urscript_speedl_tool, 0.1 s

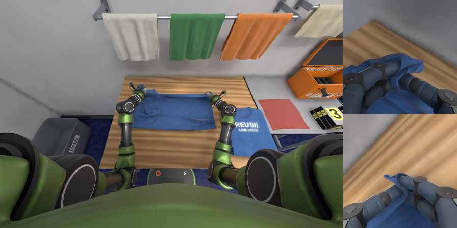R 290 680 554, 0 59 81, 79 50 -36, 0, tips 0 -4 141, 12 7 144, -12 6 144. L -213 597 537, -18 51 84, 91 -24 33, 0, tips 0 4 140, 12 -8 144, -12 -6 144. Base. Head 0 60. Camera 1558, 0 87 50, 100 0 0

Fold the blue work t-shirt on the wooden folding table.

speedl(in_tool([-0.020, 0.013, -0.022, 0.00, 0.00, 0.00]), a=5) # right
rq_move(255) # right
set_thumb([0.000, 0.000, 0.000]) # right
set_index([0.000, 0.000, 0.000]) # right
set_middle([0.000, 0.000, 0.000]) # right
speedl(in_tool([-0.075, -0.048, -0.055, 0.00, 0.00, 0.00]), a=5) # left
rq_move(255) # left
set_thumb([0.000, 0.000, 0.000]) # left
set_index([0.000, 0.000, 0.000]) # left
set_middle([0.000, 0.000, 0.000]) # left
set_base([0.000, 0.000, 0.00])
set_head([0.00, 0.00])
